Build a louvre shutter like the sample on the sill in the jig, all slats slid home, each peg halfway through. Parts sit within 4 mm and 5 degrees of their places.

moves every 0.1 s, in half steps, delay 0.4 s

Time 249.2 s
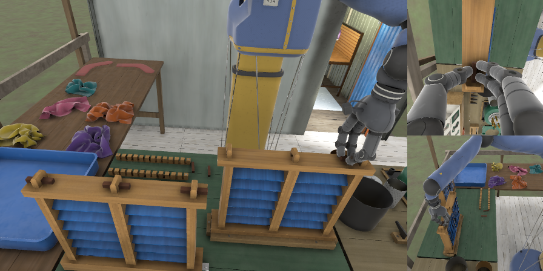C537 R604608378494600502505499600006t500483676i515512677m485512677e537490453

Rt500516493i500488495m500488495
Rt500505498i500496498m500496498
Rt500499500i500501500m500501500
Rt500498500i500502500m500502500
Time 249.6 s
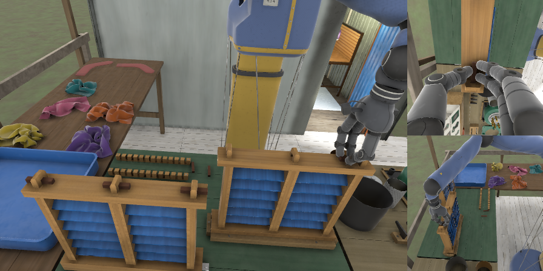C537 R604609378494600502505499600006t500483676i515512678m485511677e536490453

Rt500497500i500503500m500503500
Ri500503500m500503500
Rt500498500
hold
R497498503
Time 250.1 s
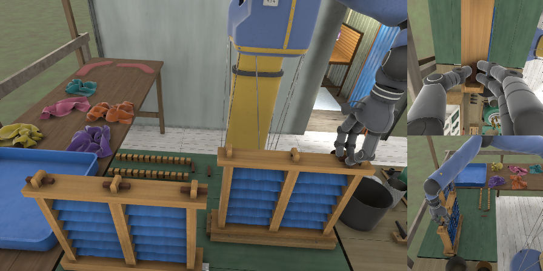C537 R604609378494600502505499600010t500481676i515514678m485513678e536490453

R480498504500500497500
R461498503498500496500
R446498501498500493500
R446496501498500493500
R461496490i500502500m500503500
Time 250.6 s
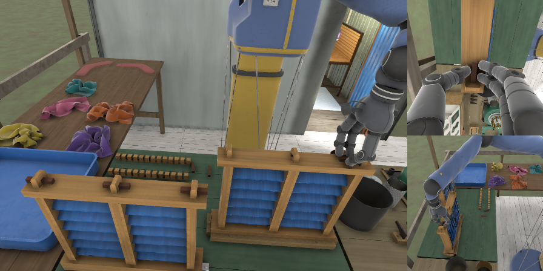C537 R603609378494600502505499600014t500479676i515516678m485516677e536490453

R484496478500498497500t500501500
R506498478i500502500
R517498486i500502500
R522498496t500500501m500501500
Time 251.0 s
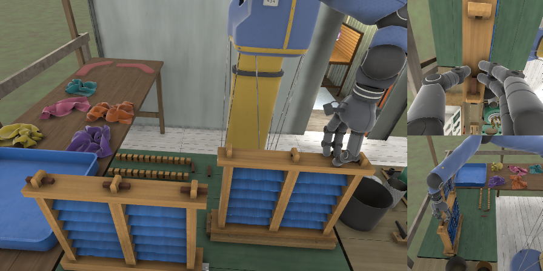C537 R593609378498600500505500600015t500479676i515516678m485516677e523489453

R521496500
R523496501t500499500
R524498502
R523498501
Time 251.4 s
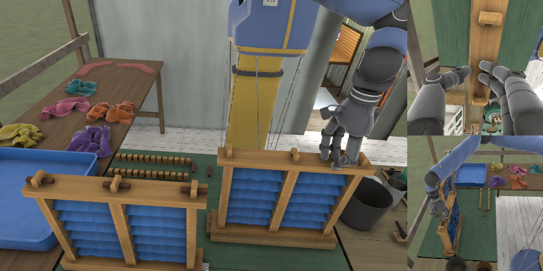C537 R592609374500600501504499600016t500480676i515519678m485518678e524491453

R517498502
hold
R503496503
hold
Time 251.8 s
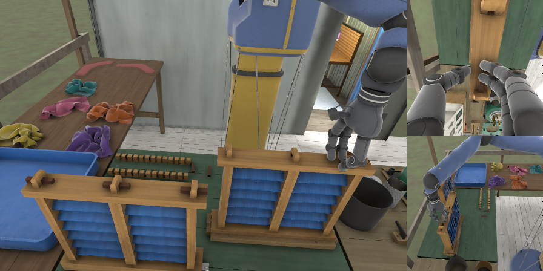C537 R596609373499600500504500600018t500479677i515519678m485519678e528491453

hold
R495478503e506488502
R489456506
R490432515500502500500
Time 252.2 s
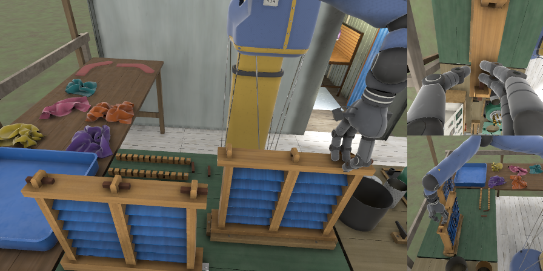C537 R599609373499600500504500600018t500479676i515519678m485519678e530492452

R492424530500506500500t500498500i500502500m500503500
R482450558500512500500
R466490579500520500500e429476515
R449528583503526500500e426488515
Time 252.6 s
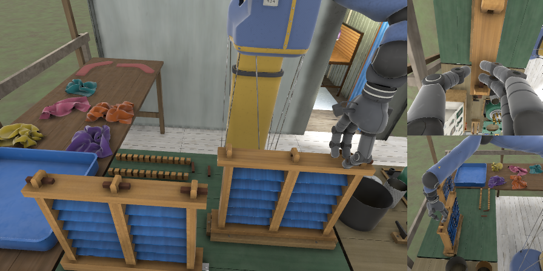C537 R597605373499600500504500600018t500479676i515519678m485519678e529488453

R443546578503530500500e421512511
R443558572503532500500e417536507
R442562567503532500500e420544507
R442564564503532500500e423546510
